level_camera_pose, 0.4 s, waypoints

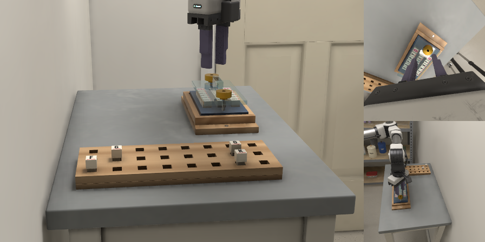R 61 210 1064, 0 100 1, 60 0 80, 38. Base. Camera 1168, 0 30 95, 100 0 0
R515552516500600501560500580038 B500500500

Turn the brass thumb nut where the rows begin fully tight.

R516553508500600500484500599038
